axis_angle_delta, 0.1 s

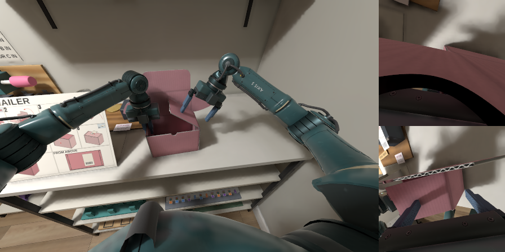R 503 -158 991, 4 50 -86, -6 -86 -50, 110. L 525 38 925, 0 0 -100, -7 -100 0, 9. Base. Head -15 41. Camera 110 -22 1291, 72 -20 -66, -27 -96 0

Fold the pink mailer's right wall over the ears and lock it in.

right position: 0.1 0.7 -1.8; rotation: -1.00 0.04 0.00 4.5; gripper: 10.7
left position: 0.0 0.0 0.0; rotation: 0.50 0.34 0.80 0.1; gripper: 0.0
base: 0.0 0.0 0.0
